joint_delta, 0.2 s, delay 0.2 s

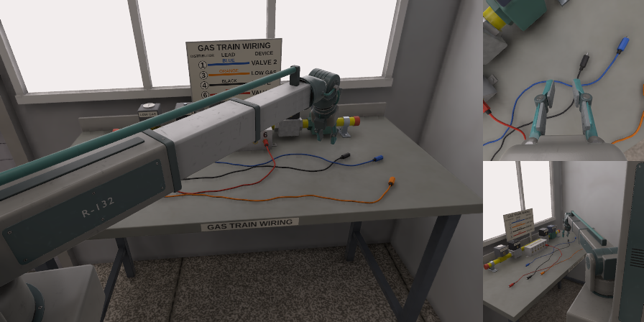R joints 54 91 193 176 6 -66 -13, 613 -737 90, 33 -29 -90, -67 -74 0, 32. Torso joints 649. Base. Camera -258 -321 558, 85 -13 -51, -17 -99 -3

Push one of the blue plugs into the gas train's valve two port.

R532492527528419516674500 B500500500
